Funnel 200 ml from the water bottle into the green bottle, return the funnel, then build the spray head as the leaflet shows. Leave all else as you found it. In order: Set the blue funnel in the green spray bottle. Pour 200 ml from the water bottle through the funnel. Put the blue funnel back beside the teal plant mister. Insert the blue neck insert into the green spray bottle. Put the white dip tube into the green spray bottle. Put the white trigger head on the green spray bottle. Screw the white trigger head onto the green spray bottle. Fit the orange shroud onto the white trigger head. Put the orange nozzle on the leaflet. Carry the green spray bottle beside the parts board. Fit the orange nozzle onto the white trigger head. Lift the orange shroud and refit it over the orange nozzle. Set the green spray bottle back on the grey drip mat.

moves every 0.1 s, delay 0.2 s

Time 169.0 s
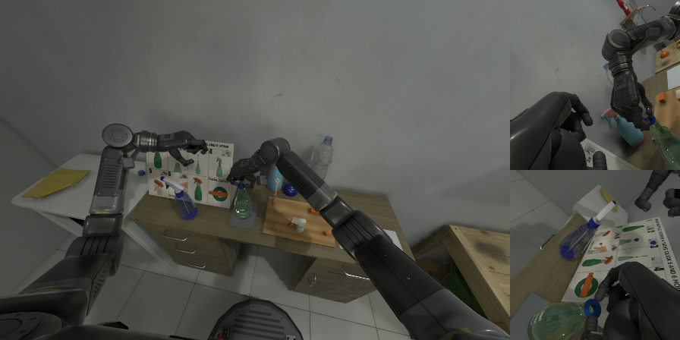C545 R488624354497600507403495522011t517528607i518564608m506545564r490542558l478541552e564598293 L453595361550585518419553476023t516480606i517426607m506456574r490460566l479461559e406607285 E507544

hold
hold
hold
hold
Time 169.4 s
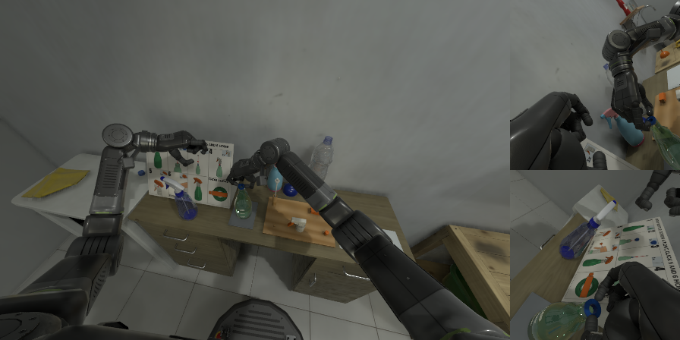C545 R488624354497600507403495522011t517528607i518564608m506545564r490542558l478541552e564598293 L453595361550585518419553476023t516480606i517426607m506456574r490460566l479461559e406607285 E507544

R501500499
R501501499
R501502499
R501502499
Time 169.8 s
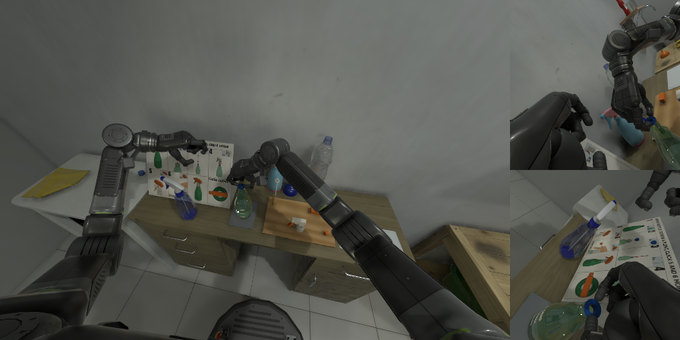C545 R488625354497600507403495522011t517528607i518564608m506545564r490542558l478541552e564598293 L453595361550585518419553476023t516480606i517426607m506456574r490460566l479461559e406607285 E507544

R501503499
R501503498
R501502498
R501501499
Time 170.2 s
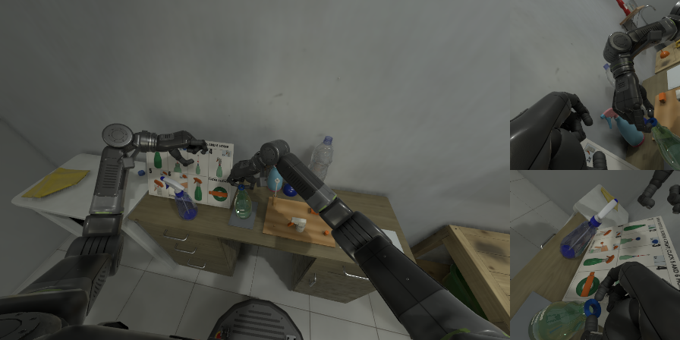C545 R488626354497600507403495522011t517528607i518564608m506545564r490542558l478541552e564599293 L453595361550585518419553476023t516480606i517426607m506456574r490460566l479461559e406607285 E507544

hold
hold
hold
Rt500502499i500497499
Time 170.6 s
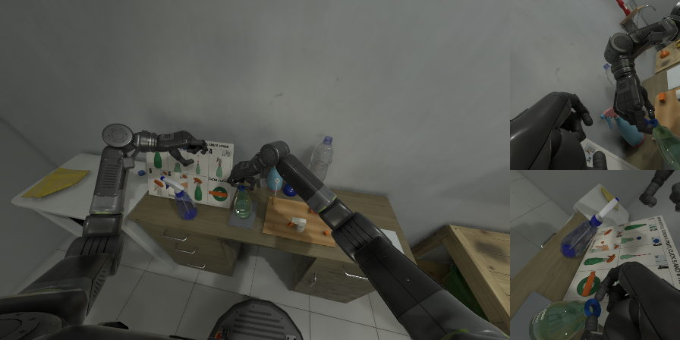C545 R488627354497600507403495522011t517528607i518564608m506545564r490542558l478541552e564599293 L453595361550585518419553476023t516480606i517426607m506456574r490460566l479461559e406607285 E507544

Rt501500500i500499500
Rt500499500i500501500
Rt500498500i500502500
Rt499497500i500503500
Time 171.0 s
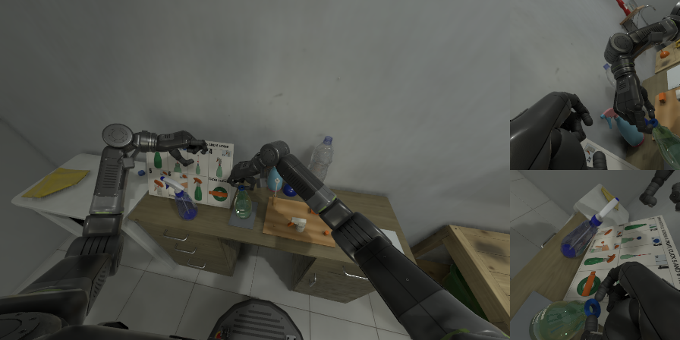C545 R488627354497600507403495522011t518528607i517564608m506545564r490542558l478541552e564599293 L453595361550585518419553476023t516480606i517426607m506456574r490460566l479461559e406607285 E507544

Rt499495500i499506500m500499503r500500502l500499502
Ri499505499m500500506r500498503l500498504
Rm500500506r500499506l500500503
Rm500500506l500500503
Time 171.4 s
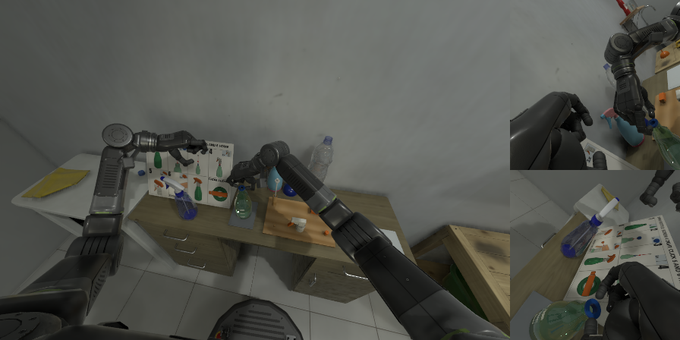C545 R488627354497600507403495522018t517524607i517569608m506544566r490541559l478541553e564599293 L453595361550585518419553476023t516480606i517426607m506456574r490460566l479461559e406607285 E507544

Rt500500499r500501503l500500503
Rr500500502l500500502
Rm500500501r500500502
Rl501500501
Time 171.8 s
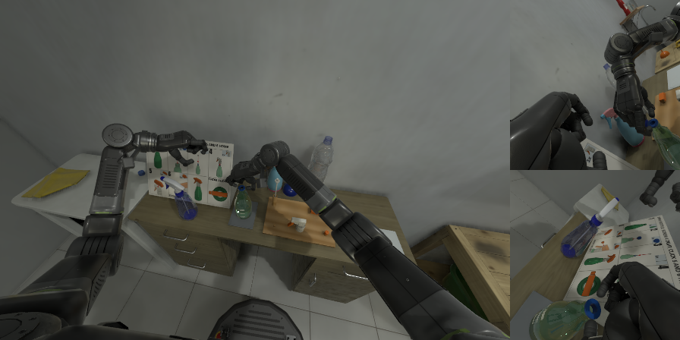C545 R488627354497600507403495522020t517522606i517571607m506544573r490541564l478540558e564599293 L453595361550585518419553476023t516480606i517426607m506456574r490460566l479461559e406607285 E507544

Rm500500501
hold
R502497499l500499501
R509487501500501500500
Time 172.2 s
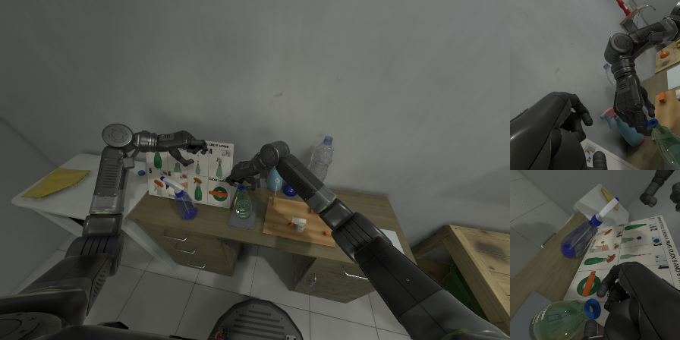C545 R488627354497600507403495522020t517522606i517571607m506544574r490540566l479540559e564599293 L453595361550585518419553476023t516480606i517426607m506456574r490460566l479461559e406607285 E507544

R519478504499502500500
R534480509498502500500
R547490512497503499500l501500500
R552496513497504500500
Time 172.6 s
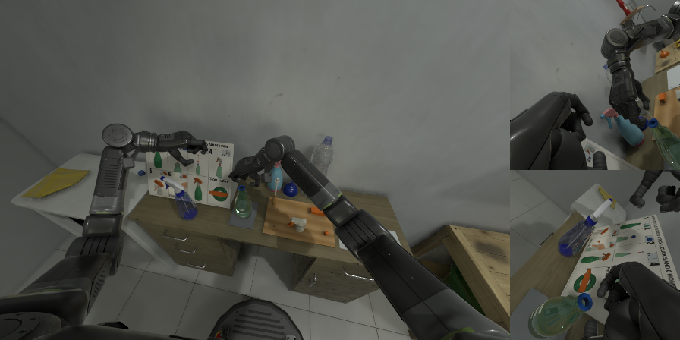C545 R495621356497600506403496524020t517522606i517571607m506544574r490540566l478539559e568597294 L453595361550585518419553476023t516480606i517426607m506456574r490460566l479461559e406607285 E507544

R549498512498503500500
R543498511498503500500
R536498509498502499500
R528498507498502499500
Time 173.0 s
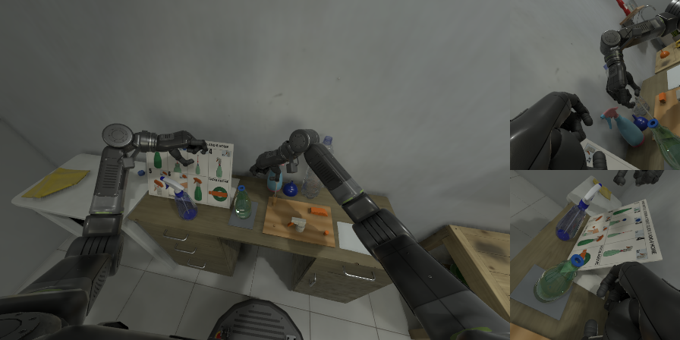C545 R514620362497600503404497529020t517522606i517571607m506544574r490540566l479539559e577595293 L453595361550585518419553476023t516480606i517426607m506456574r490460566l479461559e406607285 E507544

R521498505
R512499502500501500500
R505499500
hold
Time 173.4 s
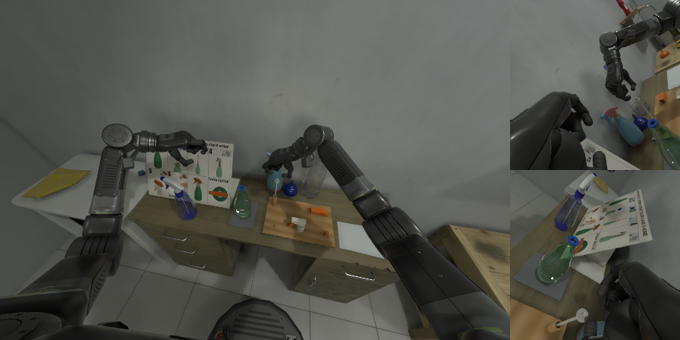C545 R523620364498600501405498531020t517522606i517571607m506544574r490540566l479539559e581593293 L453595361550585518419553476023t516480606i517426607m506456574r490460566l479461559e406607285 E507544

hold
hold
R500506498t500501500i500499500
R500513498t500503500i500497499m500500498r500500498l500500499
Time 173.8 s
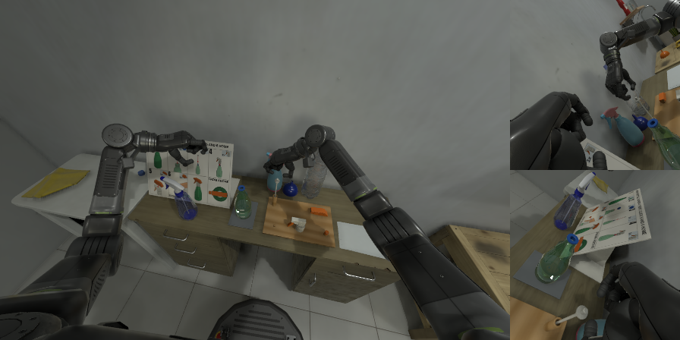C545 R523620364498600501405498531020t517522606i517571607m506544574r490540566l479539559e581593293 L453595361550585518419553476023t516480606i517426607m506456574r490460566l479461559e406607285 E507544

R500516498t500501500i500499500m499500500r500499500l500499500
R500513499t500503499i500497499m500500499r500500499l500500499
R500511499t500499500i500499500m500500501r500500501l500500501
R500508498t500500501i500500501
